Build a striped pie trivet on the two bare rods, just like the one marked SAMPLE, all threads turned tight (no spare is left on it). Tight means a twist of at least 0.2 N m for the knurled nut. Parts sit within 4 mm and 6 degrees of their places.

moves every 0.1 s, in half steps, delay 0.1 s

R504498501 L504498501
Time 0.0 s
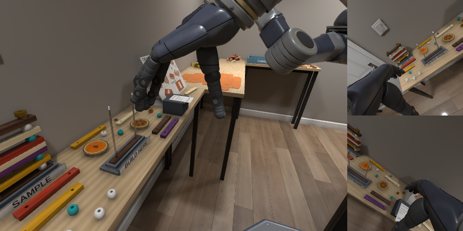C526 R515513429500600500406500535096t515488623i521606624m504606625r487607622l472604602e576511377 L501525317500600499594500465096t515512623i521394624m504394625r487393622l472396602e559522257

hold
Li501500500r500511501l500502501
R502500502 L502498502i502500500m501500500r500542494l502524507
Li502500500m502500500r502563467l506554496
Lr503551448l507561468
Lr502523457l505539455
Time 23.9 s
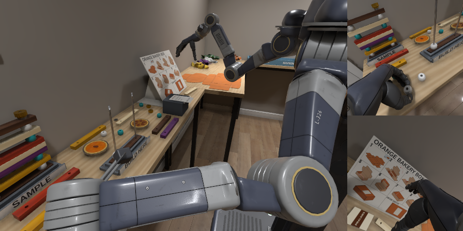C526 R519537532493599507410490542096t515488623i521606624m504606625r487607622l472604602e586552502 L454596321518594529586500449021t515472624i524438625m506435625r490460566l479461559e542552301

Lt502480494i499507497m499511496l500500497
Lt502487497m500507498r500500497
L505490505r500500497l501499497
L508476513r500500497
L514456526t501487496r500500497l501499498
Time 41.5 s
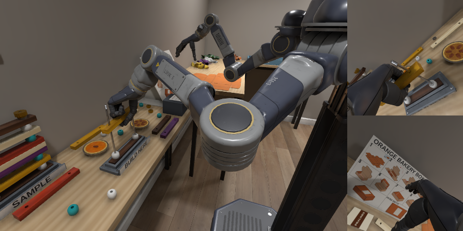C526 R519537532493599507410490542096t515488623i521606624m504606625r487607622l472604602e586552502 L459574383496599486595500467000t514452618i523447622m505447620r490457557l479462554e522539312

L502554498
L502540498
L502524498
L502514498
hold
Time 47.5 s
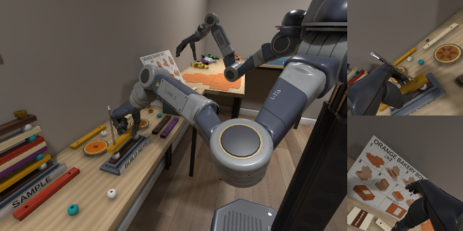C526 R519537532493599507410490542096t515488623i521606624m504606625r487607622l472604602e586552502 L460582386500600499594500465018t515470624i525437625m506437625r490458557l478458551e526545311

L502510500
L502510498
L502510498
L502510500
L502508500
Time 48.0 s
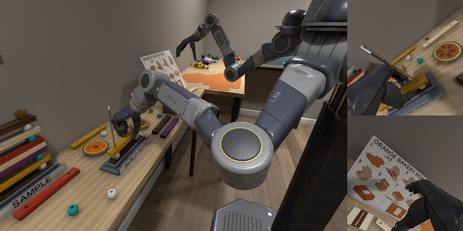C526 R519537532493599507410490542096t515488623i521606624m504606625r487607622l472604602e586552502 L460585386500600499594500465018t515469624i525437625m506437625r490457556l478458551e527546311

L502506500
hold
hold
Lt502478492i498510497m500510496
Lt500496499i500502499m500502499
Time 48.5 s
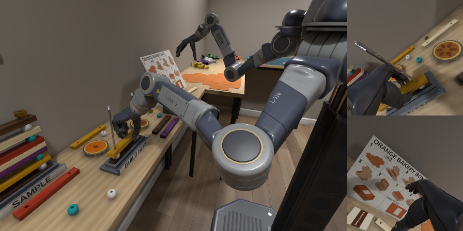C526 R519537532493599507410490542096t515488623i521606624m504606625r487607622l472604602e586552502 L460586386499600499594500465018t515470624i525437625m506437625r490457556l478458551e527547311

Lt500501500i500499500m500499500
Lt500502500i500497500m500498500
Lt500503500i500496500m500496500
Lt500506500i500494500m500494500r500501501l500501501
Lt500507500i500494500m500493500r500503503l500501504
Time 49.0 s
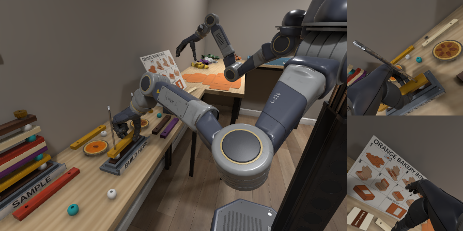C526 R519537532493599507410490542096t515488623i521606624m504606625r487607622l472604602e586552502 L460586386500600499594500465025t515473624i525433625m506433625r490457556l478458551e527547311

Lt500505500m500496501r500502506l500501503
Lt500502500i499498500m500498500l501501505
Lr500500503l501501504
L502492498r500500502l501501504
L501476496r500500502e491482495
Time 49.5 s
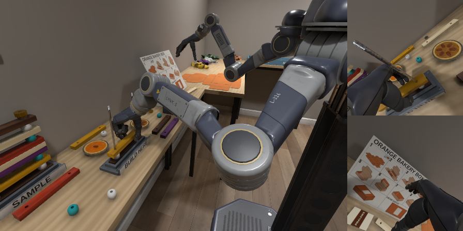C526 R519537532493599507410490542096t515488623i521606624m504606625r487607622l472604602e586552502 L460586386500600499594500465036t515479624i524428625m506428625r490460562l479461557e527547311

L499452496r500500502
L495426495r500500502l500500501
L487408496r500500502
L476402500e465442509
L462410502e462440518
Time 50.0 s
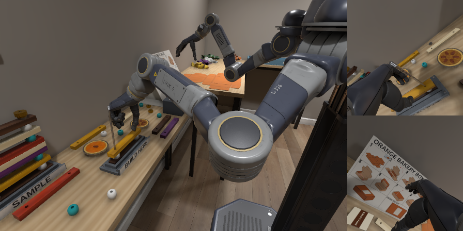C526 R519537532493599507410490542096t515488623i521606624m504606625r487607622l472604602e586552502 L457568385499600499594500465036t515479624i524428625m506428625r490460565l479461560e521536311

L448432502e466450527
L437462495502500500500e474468528
L430496476506500499500e487490518
L434524453510498497500e501510504
L447542431512496496500e513524490
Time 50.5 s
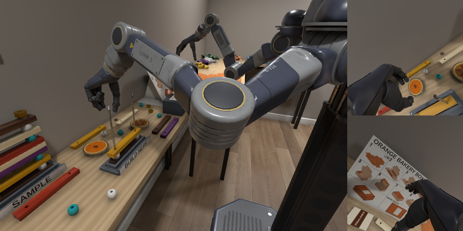C526 R519537532493599507410490542096t515488623i521606624m504606625r487607622l472604602e586552502 L441558383501600502594500465036t515479624i524428625m506428625r490460566l479461560e516529316

L461548417516496496500e523534480
L476548409517496495500e530536473
L486546405516494496500e532534473
L494544404516494496500e533532475
L497540403517496495500e531528477
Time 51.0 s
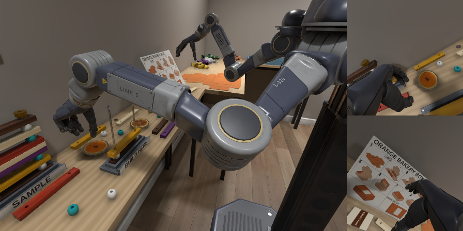C526 R519537532493599507410490542096t515488623i521606624m504606625r487607622l472604602e586552502 L433571360506599516595499469036t515479624i524428625m506428625r490460566l479461560e524538309

L503538402517496495500e529524479
L509538401516496496500e528520482
L513536401516496496500e524516486
L516532405512496496500e518510487
L517528412506498499500e512504488
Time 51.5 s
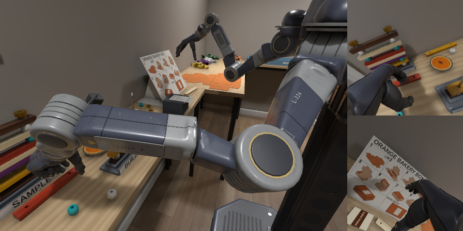C526 R519537532493599507410490542096t515488623i521606624m504606625r487607622l472604602e586552502 L434581334509594532596500472036t515479624i524428625m506428625r490460566l479461560e531543303

L514524429
L511516452
L508508472
hold
hold
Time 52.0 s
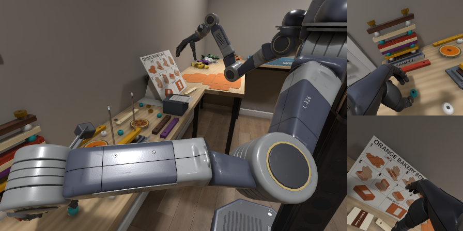C526 R519537532493599507410490542096t515488623i521606624m504606625r487607622l472604602e586552502 L436586319509594533596500472036t515479624i524428625m506428625r490460566l479461560e533544302

hold
hold
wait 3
L503512508t500498499i500499500
L506526511t501491498i500502500m500503499r500500499l500500499
L506536515t500496500i500500501m500501500r499500500l501500500
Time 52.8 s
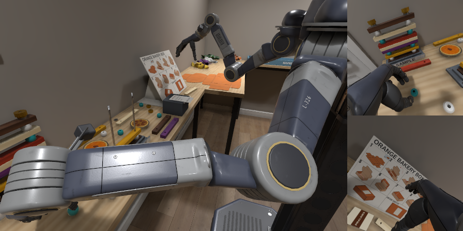C526 R519537532493599507410490542096t515488623i521606624m504606625r487607622l472604602e586552502 L436588320509594533596500473035t515478624i524427625m506428625r490460566l479461560e533545303

L506536515t501491499i500504500m500504499r500500498l500500498
L506528511t499504501i500500501m500499501r500500501l500500501
L505518507
L503508504i500499500l500500501
hold
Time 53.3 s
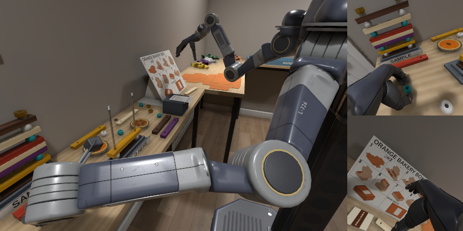C526 R519537532493599507410490542096t515488623i521606624m504606625r487607622l472604602e586552502 L437596323509594533596500473032t515476624i524429626m506429625r490460566l479461560e534548305

Lt500501500
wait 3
Lt500492500i500508500m500508500
Lt500497500i500501500m500501500
Lt501490498i499505499m500505499r500500498l501500498
Lt502483495i499509498m500508497r500500497l501500497
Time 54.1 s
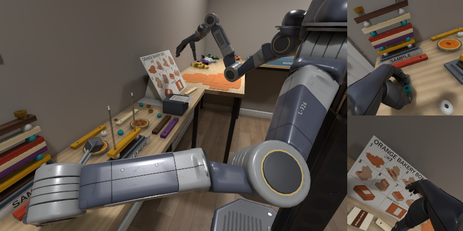C526 R519537532493599507410490542096t515488623i521606624m504606625r487607622l472604602e586552502 L437596323509594533596500472024t515472624i523433625m506433625r490460566l479461559e534548305

Lt502478493i499512497m500511496r500500497
Lt501486496i499508498m500508498r500500497l501500497
L505488503t501486496i499508498r500500497
L505474509r500500497l500500498
L507452519500502500500t501484495i499510497m499509497r500500497l500500498e502486488
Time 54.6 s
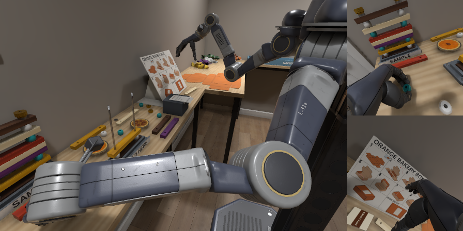C526 R519537532493599507410490542096t515488623i521606624m504606625r487607622l472604602e586552502 L438594324509594533596500473016t516467623i524436625m507436625r490460561l479461555e535548304

L511426533500504500500t501483494l500500498e502480484
L516412542500504500500i498510497m499510496r500499497l500499498e502480484
L520410550500504500500t502481493i498511497l500499498e498478486
L520410552500506500500e492474489
L518410552502506500500r500499499l500499499e487472494
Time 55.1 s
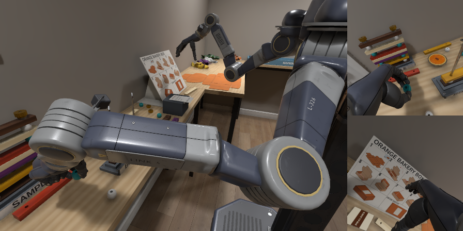C526 R519537532493599507410490542096t515488623i521606624m504606625r487607622l472604602e586552502 L441572335510594532595500469015t515467623i523437625m505437625r490460557l479460552e535543299

L518414554502504500500l500499499e483470496
L521414558500504500500
L523416559500504500500r499499499l500499499
L523418561502504500500
L522428563502504500500
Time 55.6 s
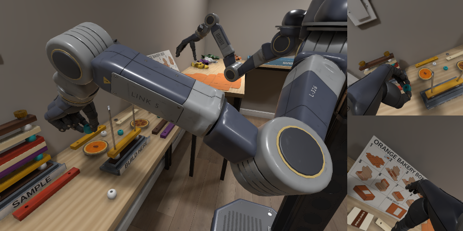C526 R519537532493599507410490542096t515488623i521606624m504606625r487607622l472604602e586552502 L447549351511594532594500465015t515467623i524437625m505437625r490458556l478458551e531535299

L522438563e477466508
L520452552
L516470536
L511484519
L505494507
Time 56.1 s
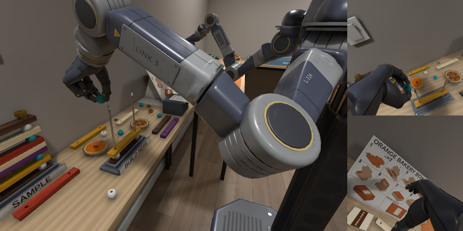C526 R519537532493599507410490542096t515488623i521606624m504606625r487607622l472604602e586552502 L451538363512594532593500465015t515467623i524437625m505437625r490458556l478458551e527529300

hold
hold
hold
hold
L509502509
L515508516
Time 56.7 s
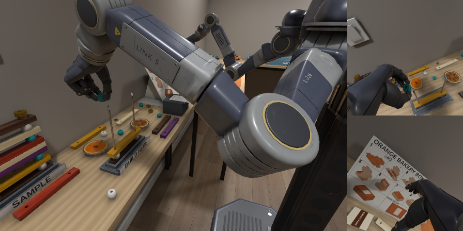C526 R519537532493599507410490542096t515488623i521606624m504606625r487607622l472604602e586552502 L451539364512594532594500465015t515467623i524436625m505437625r490458556l478458551e527530301

L512512514
L509514509
L507516505
L504516501
L502512498
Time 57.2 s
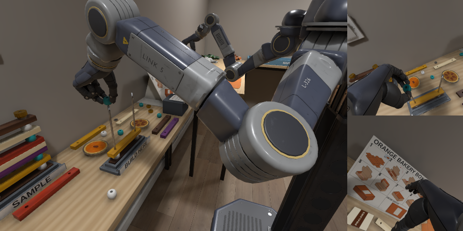C526 R519537532493599507410490542096t515488623i521606624m504606625r487607622l472604602e586552502 L453543366512594532593500464015t515467623i524436625m505437625r490458556l478458551e528533301

L502510498
L502506500
hold
hold
L502514500
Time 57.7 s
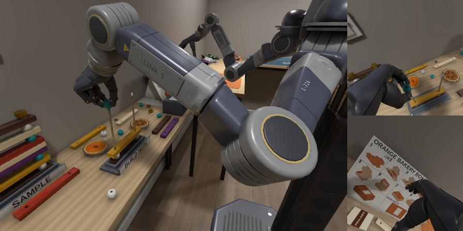C526 R519537532493599507410490542096t515488623i521606624m504606625r487607622l472604602e586552502 L453544366512594532593500464015t515467623i524437625m505437625r490458556l478458551e529534301

L502532500
L502556500e514528500
L502576500
L504586499
L504586499
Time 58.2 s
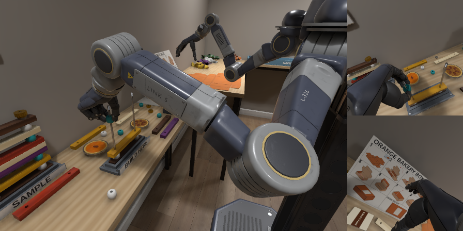C526 R519537532493599507410490542096t515488623i521606624m504606625r487607622l472604602e586552502 L453561366512594532593500464015t515467623i524437625m505437625r490458556l478458551e533543302

L502578500e520536509
L502568500
L504556499
L502544500
L502528500i498512496r500499500
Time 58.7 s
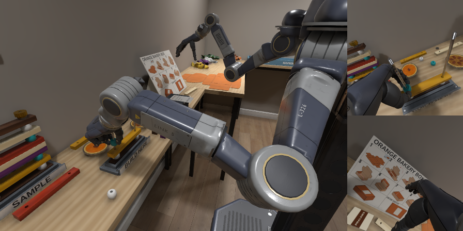C526 R519537532493599507410490542096t515488623i521606624m504606625r487607622l472604602e586552502 L453579366512594532593500464015t515467623i524437625m505437625r490458556l478458551e538552304

L502516500
hold
hold
L502500500t501486495i499509497m500507497
Lt500495499i500503499m500503499
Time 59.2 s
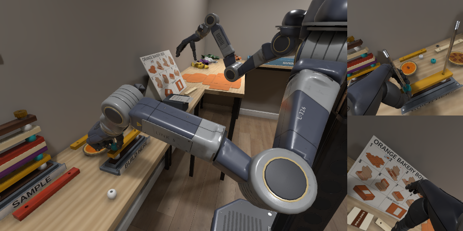C526 R519537532493599507410490542096t515488623i521606624m504606625r487607622l472604602e586552502 L453581366512594532593501464015t515467623i523437625m505437625r490457556l478458551e538553304

Lt500501500i500499500m500499500
Lt500502500i500497500m500498500
Lt500503500i500496500m500496500
Lt500503500i500496500m500496500
Lt500506500i500495500m500495500r500501502l500502504
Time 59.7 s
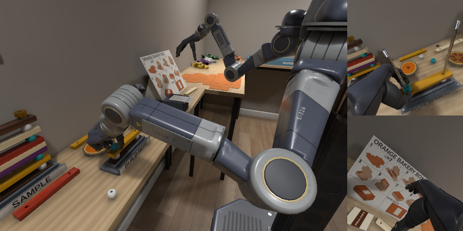C526 R519537532493599507410490542096t515488623i521606624m504606625r487607622l472604602e586552502 L453581366512594532593500464023t515471624i524432625m505433625r490457556l478458551e538553304

Lt500506500r500502506l500501503
Lt500505501m501497501r500501504l501502506
Lr500501503l501500503
L502496498r500500502l500500503
L499484492r500500502l500500502
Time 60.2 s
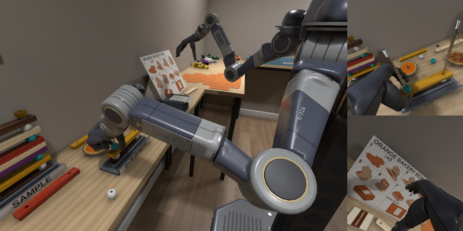C526 R519537532493599507410490542096t515488623i521606624m504606625r487607622l472604602e586552502 L453581366512594532593500464033t515477625i524429625m506429626r490459562l478460557e538553304

L496466484r500500502
L490440475r500500502e481464485
L487418468r500500502l501500501e475450482
L488402472r500500502e472446486
L491398483500502500500e471444492
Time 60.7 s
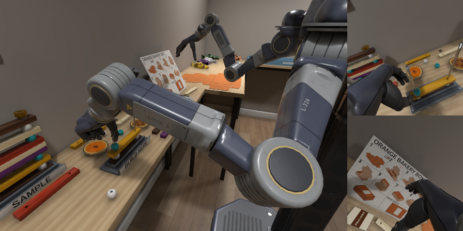C526 R519537532493599507410490542096t515488623i521606624m504606625r487607622l472604602e586552502 L450563360512594532594501465034t515477625i524429625m506428626r490459565l479460559e534543301

L498400502500506500500l500501501e467444499
L507404521500512500500e464444505
L518420550500516500500e464454516
L527438573500518500500e465464523
L533460586500518500500e470478527
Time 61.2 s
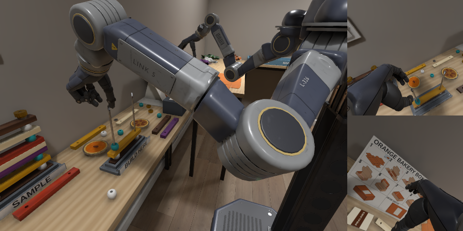C526 R519537532493599507410490542096t515488623i521606624m504606625r487607622l472604602e586552502 L452541369515594531589500454034t515477625i524429625m506428626r490459566l478461560e525530303

L536480592500516500500e470486531
L537496596500516500500
L535508596500516500500
L534520594500518500500
L534530594502518500500e478512544
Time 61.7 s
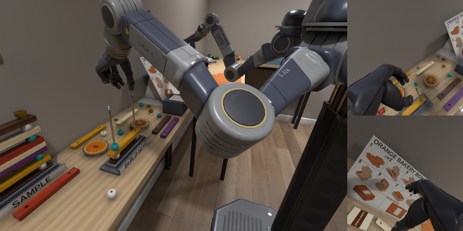C526 R519537532493599507410490542096t515488623i521606624m504606625r487607622l472604602e586552502 L462540394520594527580500441034t515477625i524429625m506428626r490459566l478461560e518530313

L532536590502516500500e480512543
L529542587500516500500e481514547
L529548585500516500500
L527554583500516502500
L524558579500518502500
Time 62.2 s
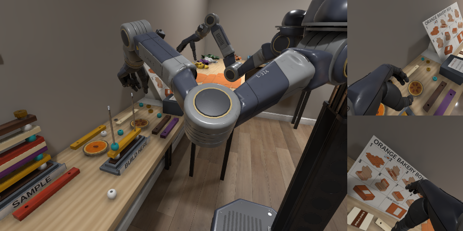C526 R519537532493599507410490542096t515488623i521606624m504606625r487607622l472604602e586552502 L469553418524594524570500429034t515477625i524429625m506428626r490459566l478461560e514534325

L524562577500518500500
L521566574502516500500e494520554
L521570570502516500500
L520572568500514502500
L520572566500510502500
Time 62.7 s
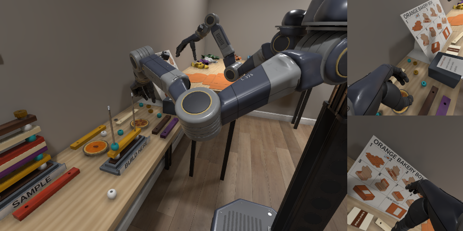C526 R519537532493599507410490542096t515488623i521606624m504606625r487607622l472604602e586552502 L475572439528594520558500418034t515477625i524429625m506428626r490459566l478461560e513541340

L517568560
L516560552
L514542536
L509522521
L505508509500500500500e498496510
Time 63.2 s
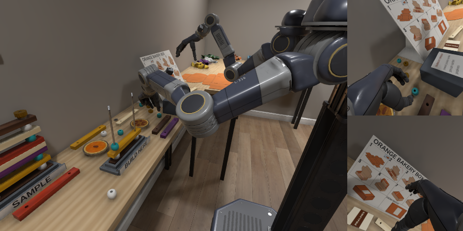C526 R519537532493599507410490542096t515488623i521606624m504606625r487607622l472604602e586552502 L478586451528594519556500417034t515477625i524429625m506428626r490459566l478461560e514545350

hold
hold
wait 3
L499498496
hold
L501498496
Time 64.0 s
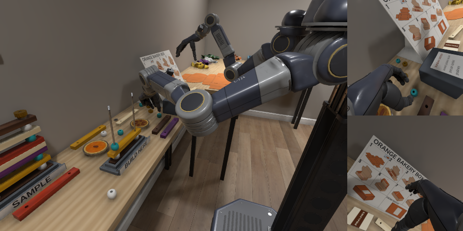C526 R519537532493599507410490542096t515488623i521606624m504606625r487607622l472604602e586552502 L478586452528594519556500417034t515477625i524429625m506428626r490459566l478461560e514545350

hold
hold
L506514501
L510530502
L513538504
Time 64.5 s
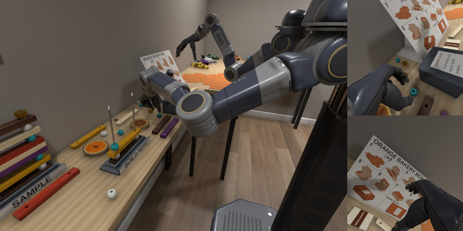C526 R519537532493599507410490542096t515488623i521606624m504606625r487607622l472604602e586552502 L479589452528594519556500417034t515477625i524429625m506428626r490459566l478461560e515546351

L513536506
L511528504
L507518503
hold
L504500497
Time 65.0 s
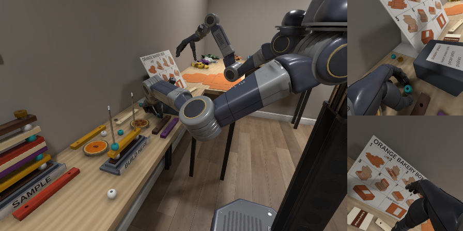C526 R519537532493599507410490542096t515488623i521606624m504606625r487607622l472604602e586552502 L481596453528594519556500417033t515477625i524429625m506429625r490459566l478461560e517549352

hold
hold
Lt500495500i500504500m500505500
Lt500494500i500511500m500511500
Li500510500m500506500
Lt500495500i500505500m500506500
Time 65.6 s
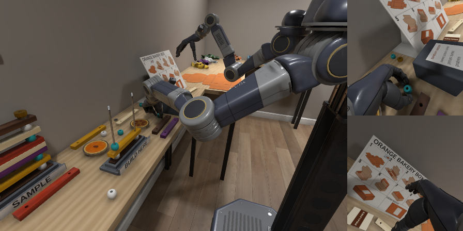C526 R519537532493599507410490542096t515488623i521606624m504606625r487607622l472604602e586552502 L481596453528594519556500417022t515473625i524436625m507435626r490459566l478461560e517550352

Lt500495500i500502500
Lt500496499i500502499m500503499
Lt501489496i499507498m499505497r500500498l500499498
Lt501486495i498508497m499507496r500500497l501500497
L502496498l501499497
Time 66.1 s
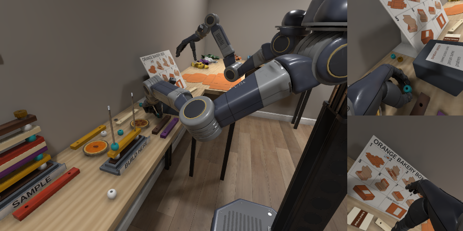C526 R519537532493599507410490542096t515488623i521606624m504606625r487607622l472604602e586552502 L481596453528594519556500417016t515470624i524439625m506438625r490459564l478461559e517549352

L502482498t501486496m500506498r500500497l501499497
L499462496r500500497
L497434490l500500498e482470491
L493412481r500500497l500500498e479460481
L489408465500496500500e482462472
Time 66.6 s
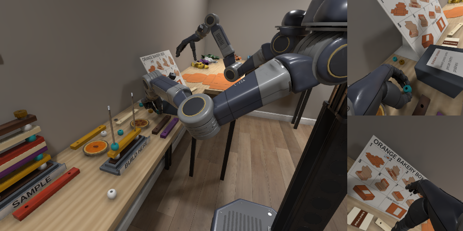C526 R519537532493599507410490542096t515488623i521606624m504606625r487607622l472604602e586552502 L481585452528594519556500417016t515470624i523439625m506439625r490459560l479460555e513544349

L483412452500492500500r500499497l500499498e486466464
L476422437500490500500t501485495i499508497l500499498
L475432427502490500500t501486496i499507498
L474438421502490500500t501484495i499508498m500507497r500499499l500499499
L473442417500490498500t501485496
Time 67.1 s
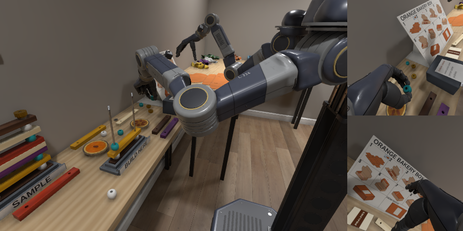C526 R519537532493599507410490542096t515488623i521606624m504606625r487607622l472604602e586552502 L475564437526594522563501422016t515469624i523439625m506439625r490459557l478459552e512538336

L476440419500490498500e501472451
L478438422500490500500r499499499
L478434422500490500500t501486496m500506498
L476434423500490500500
L476440421500492500500
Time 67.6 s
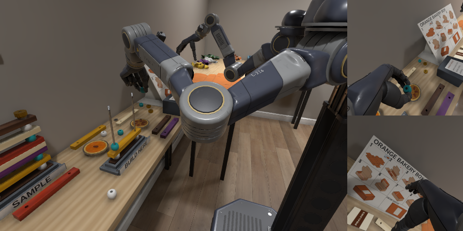C526 R519537532493599507410490542096t515488623i521606624m504606625r487607622l472604602e586552502 L467548415524594525570501429016t515470624i524439625m506438625r490457556l478458551e513531323

L476448419498492500500e507470465
L476464419500492500500e511478464
L478480424500492500500e515490465
L487496443
L495502464
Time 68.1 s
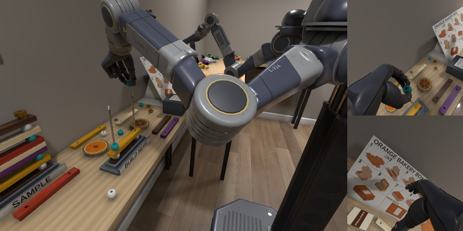C526 R519537532493599507410490542096t515488623i521606624m504606625r487607622l472604602e586552502 L461538395522594526575500434016t514470624i524439625m507438625r489457556l478458551e517527314

L500502484
hold
hold
hold
hold
L502500502
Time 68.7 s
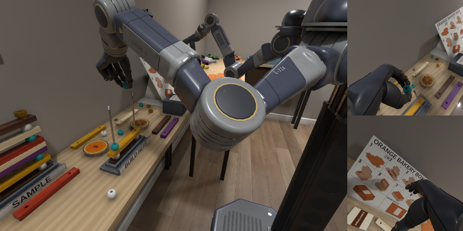C526 R519537532493599507410490542096t515488623i521606624m504606625r487607622l472604602e586552502 L460538392522594526575500434016t514470624i524439625m507438625r489457556l478458551e517528313

hold
hold
hold
L511504506
L518508513
L516512514
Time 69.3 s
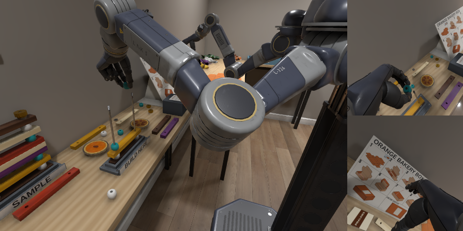C526 R519537532493599507410490542096t515488623i521606624m504606625r487607622l472604602e586552502 L461539393522594526575500434016t514470624i524439625m507438625r489457556l478458551e518529313

L511514508
L507516503
L502514500
L502514498t502486496m499507497
L502512498
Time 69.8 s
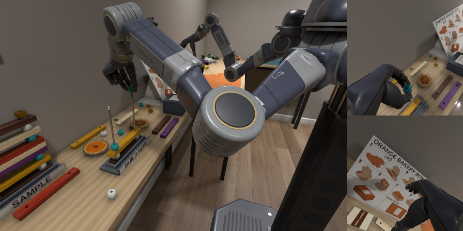C526 R519537532493599507410490542096t515488623i521606624m504606625r487607622l472604602e586552502 L463543395522594526575500434016t514470624i524439625m507438625r489457556l478458551e519532313

L502506500
hold
hold
L504514499
L504532499
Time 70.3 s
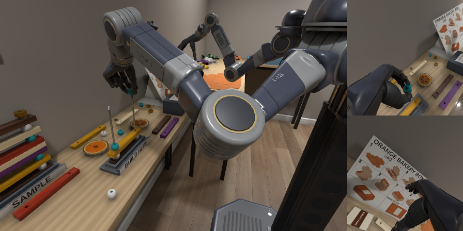C526 R519537532493599507410490542096t515488623i521606624m504606625r487607622l472604602e586552502 L463545395522594526575500434016t515470624i524439625m506439625r489457556l478458551e519533313

L502556498e514530498
L502576498m500506498e518536497
L502586500
L502586500
L502578498
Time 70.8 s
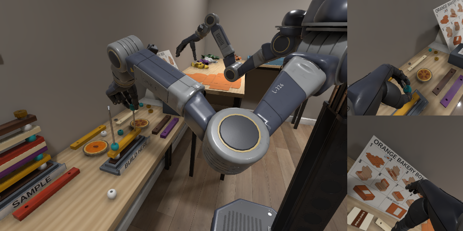C526 R519537532493599507410490542096t515488623i521606624m504606625r487607622l472604602e586552502 L463563395522594526575500434016t515470624i524439625m506439625r489457556l478458551e524544313

L504570499
L504556499
L502542500e509514503
L502528498
L502516498
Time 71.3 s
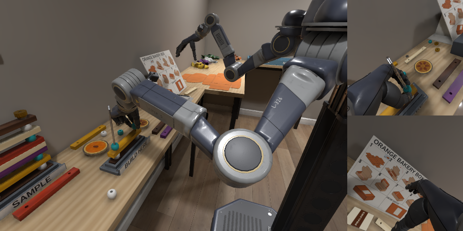C526 R519537532493599507410490542096t515488623i521606624m504606625r487607622l472604602e586552502 L463580395522594526575500434016t515470624i524439625m506439625r489457556l478458551e528550314

L502506500
hold
Lt501484495i499509497m500507497
Lt502482494i498510496m500508496
Lt501485495i499508497m500506497
Lt500495499i499502500m500502500
Lt500501500i500499500m500499500
